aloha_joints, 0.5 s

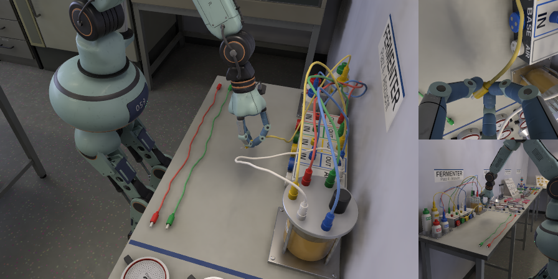R joints 15 28 109 -20 19 47, 508 -179 131, 27 -22 -94, 67 -66 35, 6, tips 0 -17 145, 5 6 142, -7 6 143. Torso joints 289. Base. Camera 602 -827 756, -23 69 -69, 95 31 -1
[0.267, 0.482, 1.906, -0.350, 0.327, 0.822, 0.05, 0.000, -0.017, 0.145, 0.005, 0.006, 0.142, -0.007, 0.006, 0.143, 0.289, 0.000, 0.000, 0.000]

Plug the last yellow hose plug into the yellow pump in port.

[0.273, 0.423, 2.065, -0.465, -0.101, 1.111, 0.03, 0.000, 0.004, 0.134, -0.011, -0.006, 0.129, 0.011, -0.007, 0.128, 0.289, 0.000, 0.000, 0.000]
